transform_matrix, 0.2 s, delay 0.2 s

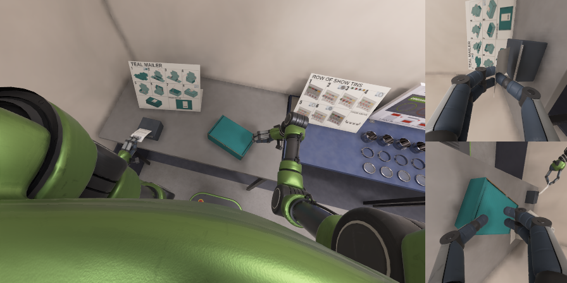R 496 -126 166, -17 72 -67, -16 65 74, 27, tips 0 -23 145, 12 21 147, -12 21 147. L 347 515 144, 98 0 -18, -18 0 -98, 0, tips 0 5 144, 12 -7 146, -12 -6 147. Base. Camera 89 15 1015, 37 9 -92, 24 -97 0
right matrix: -0.971 -0.164 -0.173 0.496 -0.238 0.649 0.723 -0.126 -0.006 0.743 -0.669 0.166; gripper: 0.027; thumb: 0.000 -0.023 0.145; index: 0.012 0.021 0.147; middle: -0.012 0.021 0.147
left matrix: -0.004 -0.177 0.984 0.347 -1.000 0.003 -0.004 0.515 -0.002 -0.984 -0.177 0.144; gripper: 0.000; thumb: 0.000 0.005 0.144; index: 0.012 -0.007 0.146; middle: -0.012 -0.006 0.147
base: 0.000 0.000 0.000

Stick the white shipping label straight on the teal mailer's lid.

right matrix: -0.971 -0.164 -0.173 0.496 -0.238 0.648 0.723 -0.126 -0.007 0.744 -0.669 0.166; gripper: 0.026; index: 0.012 0.021 0.146; middle: -0.012 0.020 0.146
left matrix: -0.006 -0.173 0.985 0.339 -1.000 0.003 -0.005 0.515 -0.002 -0.985 -0.173 0.165; thumb: 0.000 -0.013 0.134; index: 0.012 0.008 0.138; middle: -0.012 0.011 0.138
